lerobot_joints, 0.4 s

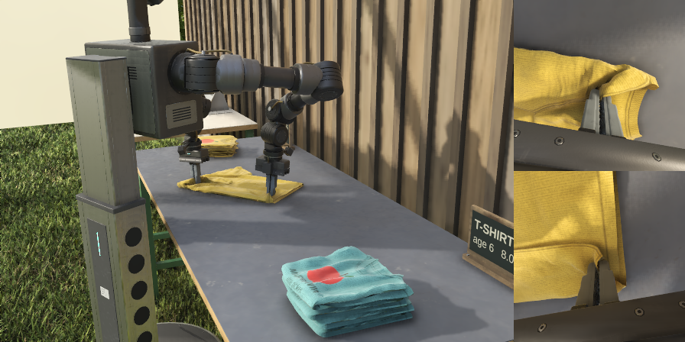R joints 85 33 -122 118 -57 -17 -23, 382 -224 29, -5 7 -100, 22 -97 -8, 4. L joints 82 8 -123 124 -60 -26 29, 311 88 30, -2 -8 -100, -13 99 -8, 3. Torso joints 792. Base. Camera -1005 -1460 673, 70 65 -29, 68 -74 -3
{"right_j1.pos": 84.5, "right_j2.pos": 33.3, "right_j3.pos": -122.4, "right_j4.pos": 118.3, "right_j5.pos": -56.5, "right_j6.pos": -16.5, "right_j7.pos": -23.3, "right_grip.pos": 3, "left_j1.pos": 82.5, "left_j2.pos": 7.6, "left_j3.pos": -123.3, "left_j4.pos": 124.5, "left_j5.pos": -59.8, "left_j6.pos": -26.0, "left_j7.pos": 29.0, "left_grip.pos": 3, "t1.pos": 792.2, "forward.pos": 0.0, "left.pos": 0.0, "turn_left.pos": 0.0}

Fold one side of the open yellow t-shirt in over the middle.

{"right_j1.pos": 85.7, "right_j2.pos": 35.1, "right_j3.pos": -122.5, "right_j4.pos": 124.1, "right_j5.pos": -58.1, "right_j6.pos": -18.4, "right_j7.pos": -19.8, "right_grip.pos": 2, "left_j1.pos": 83.4, "left_j2.pos": 4.6, "left_j3.pos": -123.0, "left_j4.pos": 129.0, "left_j5.pos": -62.1, "left_j6.pos": -27.3, "left_j7.pos": 36.5, "left_grip.pos": 2, "t1.pos": 792.2, "forward.pos": 0.0, "left.pos": 0.0, "turn_left.pos": 0.0}
